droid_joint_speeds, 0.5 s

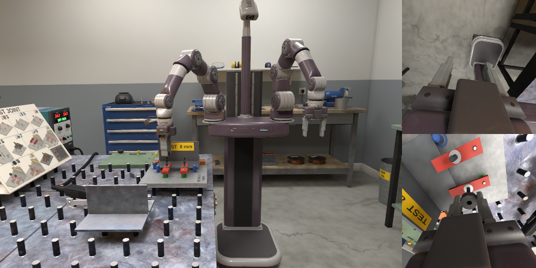R joints 32 23 29 88 0 40 -113, 410 -406 170, 0 1 -100, 99 -17 0, 33. L joints 15 -15 47 106 0 43 -17, 329 261 231, -1 0 -100, -3 -100 0, 65. Torso joints 687. Base. Camera 1570 -211 481, -98 -3 -19, -3 100 -2

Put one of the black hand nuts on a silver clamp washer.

[0.00, 0.11, 0.06, -0.03, 0.00, -0.12, 0.00, 0.76, 0.00, 0.00, 0.00, 0.00, 0.00, 0.00, 0.00, 0.31, 0.000, 0.000, 0.000, 0.000]
